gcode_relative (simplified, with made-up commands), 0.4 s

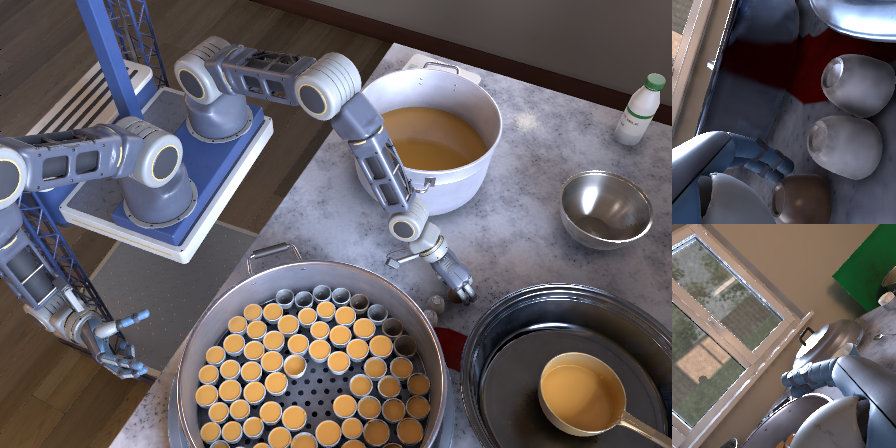R 397 -474 994, 88 45 15, 46 -89 -2, 81, tips 13 -11 103, 20 89 104, 5 90 105, -9 34 56. L 868 -35 771, 27 20 -94, -86 49 -14, 55, tips 12 -6 105, 20 -74 106, 5 -74 105, -9 -34 55. Camera 894 -790 1973, -23 55 -80, 93 38 -1

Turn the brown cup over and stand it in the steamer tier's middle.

T2 G91 G1 X0.0 Y0.0 Z0.0 A0.0 B0.0 C0.0 S35.9
T2 M100 (thumb) 0.0 -10.7 0.0
T2 M100 (index) 0.0 11.6 0.0
T2 M100 (middle) 0.0 12.6 -0.5
